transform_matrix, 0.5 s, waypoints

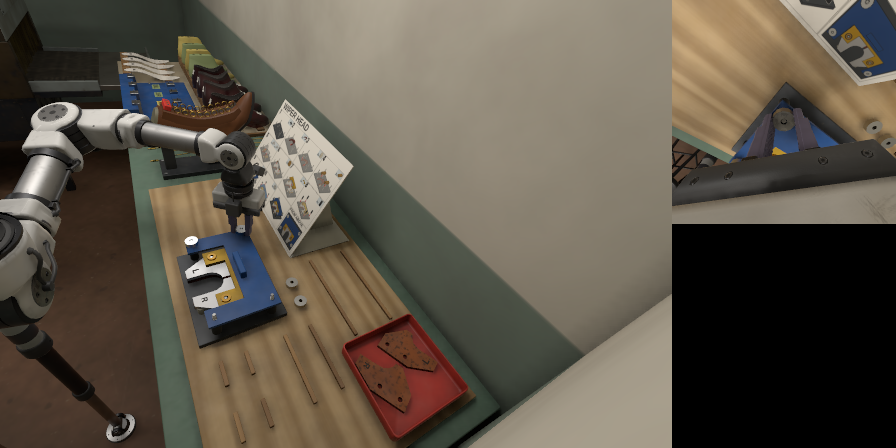R 625 168 85, 0 0 -100, 85 -53 0, 27. Base. Camera 533 -443 649, 39 65 -65, 91 -40 15
matrix: 0.527 0.850 -0.003 0.625 0.850 -0.527 0.000 0.168 -0.001 -0.003 -1.000 0.085; gripper: 0.027
base: 0.000 0.000 0.000

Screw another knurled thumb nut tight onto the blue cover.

matrix: 0.993 -0.118 -0.001 0.625 -0.118 -0.993 0.003 0.168 -0.001 -0.003 -1.000 0.085; gripper: 0.000
base: -0.001 0.000 0.000
